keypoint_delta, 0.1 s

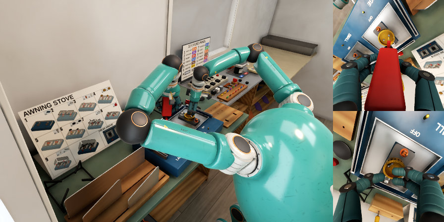R 161 635 970, -8 99 13, -14 12 -98, 13, tips 0 -16 130, 12 15 130, -12 14 131. L 24 509 793, -4 96 29, -99 -1 -11, 35, tips 0 25 144, 12 -28 146, -12 -28 146. Base. Camera 752, 3 55 83, 100 -5 0

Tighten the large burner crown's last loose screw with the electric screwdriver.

R500500500501499504500500495t500501500i500500500m500500500 L497505496520501504489499500t500465483i500531489m500530489
